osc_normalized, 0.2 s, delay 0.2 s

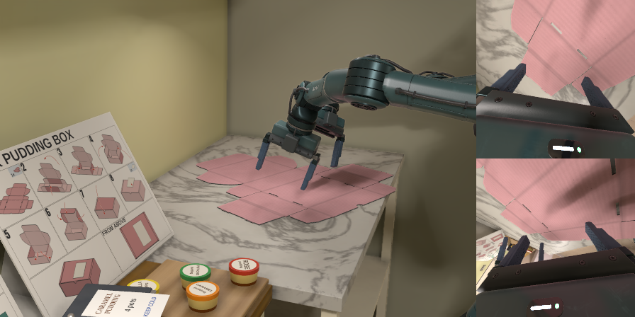R 545 -170 93, 0 58 -81, -71 -58 -41, 110. L 587 5 87, 30 0 -95, -95 0 -30, 110. Base. Camera 189 1359 549, 34 -90 -29, -93 -36 1

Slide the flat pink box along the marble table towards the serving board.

[-0.006, -0.002, -0.050, 0.000, 0.000, 0.000, -0.27, -0.002, 0.006, -0.050, 0.000, 0.000, 0.000, -0.27, 0.000, 0.000, 0.000]
